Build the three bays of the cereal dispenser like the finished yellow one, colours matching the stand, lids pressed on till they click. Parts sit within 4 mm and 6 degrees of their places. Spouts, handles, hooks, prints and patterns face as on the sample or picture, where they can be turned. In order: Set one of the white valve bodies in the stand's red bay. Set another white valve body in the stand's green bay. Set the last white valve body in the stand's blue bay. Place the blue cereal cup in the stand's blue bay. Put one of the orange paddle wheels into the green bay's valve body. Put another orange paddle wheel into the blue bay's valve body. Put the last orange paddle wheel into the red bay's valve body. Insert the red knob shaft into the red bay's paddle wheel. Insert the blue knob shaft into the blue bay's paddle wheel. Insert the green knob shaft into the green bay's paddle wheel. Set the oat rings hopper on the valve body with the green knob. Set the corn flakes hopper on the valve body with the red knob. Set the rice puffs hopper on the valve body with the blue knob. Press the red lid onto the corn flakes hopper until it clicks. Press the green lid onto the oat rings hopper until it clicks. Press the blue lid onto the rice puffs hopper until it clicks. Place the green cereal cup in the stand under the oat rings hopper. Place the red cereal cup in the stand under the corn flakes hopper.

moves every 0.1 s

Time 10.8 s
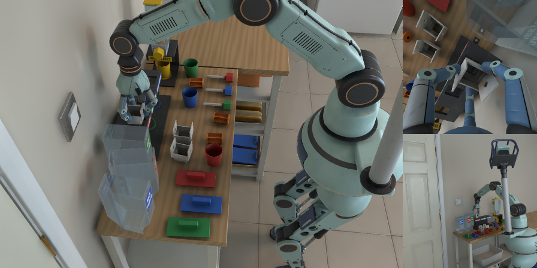C550 R447719459498599490401499510047t500472645i529516646m471516646e528624459

R504515498
R501516499
R500515500
R500511500
R500506500
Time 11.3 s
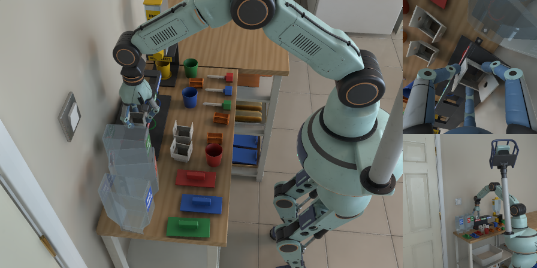C550 R448727458498600492401499510047t500472645i529517646m471516646e527626458

Rm518494494
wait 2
Rt500504499i491497498m509497498
Rt500499500i499500500m500499500
Rt500498500i502501500m498501500
Rt500496500i503502500m497502500
Rt500488500i507504500m493505500
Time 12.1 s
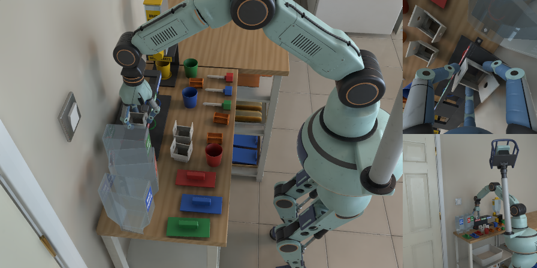C550 R448727458498600492401499510054t500469646i532518646m468518646e527626458

R500500500t500489501i507505500m493505500
Rt500492501i503502500m497502500
hold
R500493500t500498500
R500481500t500499500
